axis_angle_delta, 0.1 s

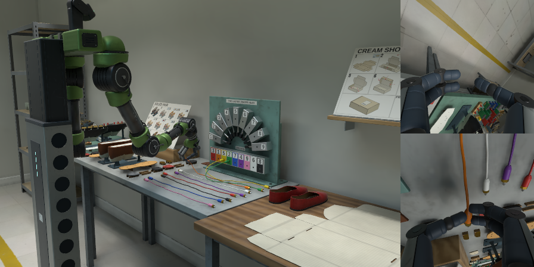R 633 -2 55, -13 29 -95, -99 1 14, 3, tips 0 -9 125, 12 10 130, -12 12 131. L 142 703 141, -13 45 -88, -45 76 46, 23, tips 0 20 130, 12 -19 130, -12 -19 130. Base. Camera -634 -1623 564, 64 75 -17, 76 -65 -1

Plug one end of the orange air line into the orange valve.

right position: 0.4 -1.9 5.1; rotation: -0.18 -0.04 -0.98 9.7; gripper: 0.0; thumb: 0.0 1.5 -1.0; index: 0.0 -1.5 -0.9; middle: 0.0 -1.6 -1.0
left position: 0.0 0.0 0.0; gripper: 2.3; thumb: 0.0 0.0 0.0; index: 0.0 0.0 0.0; middle: 0.0 0.0 0.0
base: 0.0 0.0 0.0
